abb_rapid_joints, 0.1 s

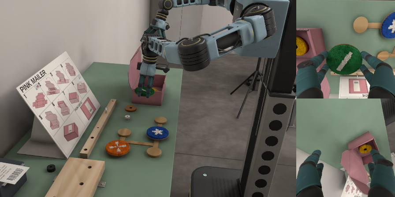R joints 90 74 -97 104 98 -61 -117, 505 -296 981, 25 31 -92, -81 59 -1, 112, tips 19 -66 131, 19 66 131, -19 66 131, -19 -66 131. L joints 69 37 -85 98 66 -82 -28, 483 126 882, 10 1 -99, 0 100 1, 74, tips 19 42 131, 19 -48 132, -19 -50 132, -19 44 131. Torso joints 736. Base. Camera 326 1334 1432, 11 -89 -44, -99 -13 3
T_ROB_R: MoveAbsJ [90.2,74.1,-97.1,104.2,97.8,-61.5,-116.6], vmax, fine, tool0;
T_ROB_R: g_MoveTo 111.7;
T_ROB_R: Set_thumb [18.6,-65.9,131.2];
T_ROB_R: Set_index [18.6,66.1,131.0];
T_ROB_R: Set_middle [-18.6,65.8,130.8];
T_ROB_R: Set_ring [-18.6,-65.7,130.9];
T_ROB_L: MoveAbsJ [68.8,36.9,-85.3,98.5,66.4,-81.9,-27.5], vmax, fine, tool0;
T_ROB_L: g_MoveTo 74.4;
T_ROB_L: Set_thumb [19.0,42.2,131.0];
T_ROB_L: Set_index [18.6,-48.4,131.6];
T_ROB_L: Set_middle [-18.6,-50.1,131.6];
T_ROB_L: Set_ring [-18.6,43.6,131.2];
Set_torso [735.7];
Set_base [0.0,0.0,0.0];

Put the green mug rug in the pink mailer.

T_ROB_R: MoveAbsJ [89.0,65.3,-94.9,91.2,107.2,-67.6,-136.0], vmax, fine, tool0;
T_ROB_R: Set_thumb [18.6,-66.5,130.6];
T_ROB_R: Set_index [18.6,65.7,130.8];
T_ROB_R: Set_middle [-18.6,66.5,130.6];
T_ROB_R: Set_ring [-18.6,-65.0,131.2];
T_ROB_L: MoveAbsJ [69.0,23.0,-85.6,90.6,65.3,-84.1,-22.3], vmax, fine, tool0;
T_ROB_L: g_MoveTo 59.7;
T_ROB_L: Set_thumb [18.6,26.7,129.8];
T_ROB_L: Set_index [18.6,-23.7,130.3];
T_ROB_L: Set_middle [-18.6,-24.4,130.6];
T_ROB_L: Set_ring [-18.6,19.3,128.7];
Set_base [0.0,-0.2,0.0];
